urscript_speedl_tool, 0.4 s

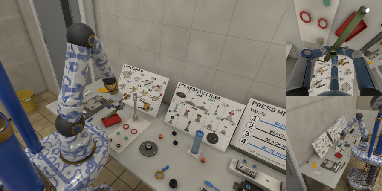R -142 675 853, 12 96 27, -69 -12 72, 18, tips 0 -23 146, 13 9 145, -11 7 144. Base. Camera 1631, 1 57 82, 100 -2 0

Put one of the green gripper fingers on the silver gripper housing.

speedl(in_tool([0.068, 0.250, 0.057, -0.16, 0.07, -0.32]), a=5)
rq_move(249)
set_thumb([0.000, 0.001, -0.002])
set_index([0.003, -0.003, 0.000])
set_middle([-0.003, 0.000, 0.000])
set_base([0.000, 0.000, 0.000])
